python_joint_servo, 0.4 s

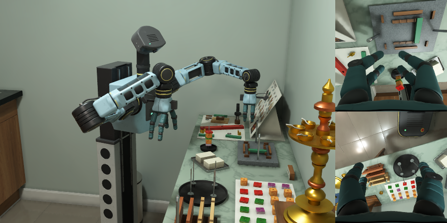R joints 135 84 -99 125 -64 116 137, 319 -328 294, 0 0 -100, 0 100 0, 112, tips 19 -66 131, 19 66 131, -19 66 131, -19 -66 131. L joints 124 63 -121 98 -76 87 -48, 480 335 177, 1 0 -100, 19 -98 1, 30, tips 19 23 131, 19 -23 131, -19 -23 131, -19 22 131. Torso joints 648. Base. Camera 917 -1532 776, -42 86 -29, 90 43 0
right.servo_j([2.352, 1.462, -1.730, 2.179, -1.118, 2.017, 2.385])
right.gripper.move(0.112)
right.move_thumb(0.019, -0.066, 0.131)
right.move_index(0.019, 0.066, 0.131)
right.move_middle(-0.019, 0.066, 0.131)
right.move_ring(-0.019, -0.066, 0.131)
left.servo_j([2.161, 1.094, -2.121, 1.713, -1.319, 1.510, -0.837])
left.gripper.move(0.030)
left.move_thumb(0.019, 0.023, 0.131)
left.move_index(0.019, -0.023, 0.131)
left.move_middle(-0.019, -0.023, 0.131)
left.move_ring(-0.019, 0.022, 0.131)
torso.move(0.648)
base.move(0.000, 0.000, 0.000)

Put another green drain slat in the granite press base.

right.servo_j([2.352, 1.461, -1.730, 2.178, -1.119, 2.016, 2.385])
left.servo_j([2.163, 1.462, -2.182, 1.886, -1.515, 1.531, -1.034])
left.move_ring(-0.019, 0.023, 0.131)
